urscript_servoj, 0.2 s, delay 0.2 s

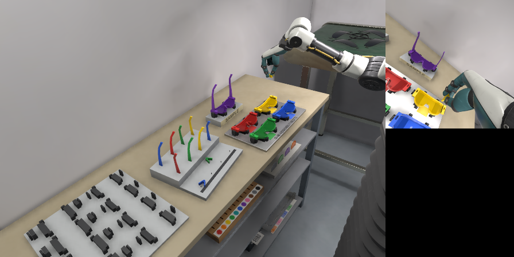R joints 23 41 96 31 -83 19, 515 -481 189, -2 1 -100, 96 -30 -2, 0, tips 14 39 124, 25 51 126, 6 54 125, -10 42 58, -21 41 53. Torso joints 433. Base. Camera 344 667 697, 37 -74 -56, -92 -39 -9
servoj([0.3998, 0.7240, 1.6711, 0.5353, -1.4479, 0.3337])
rq_move(255)
set_thumb([0.014, 0.039, 0.124])
set_index([0.025, 0.051, 0.126])
set_middle([0.006, 0.054, 0.125])
set_ring([-0.010, 0.042, 0.058])
set_little([-0.021, 0.041, 0.053])
set_torso([0.433])
set_base([0.000, 0.000, 0.0000])

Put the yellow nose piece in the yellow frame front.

servoj([0.3328, 0.6762, 1.6912, 0.3981, -1.4103, 0.4591])
set_thumb([0.016, 0.047, 0.122])
set_index([0.023, 0.046, 0.124])
set_middle([0.006, 0.050, 0.124])
set_little([-0.021, 0.041, 0.052])
set_base([0.000, 0.000, 0.0003])
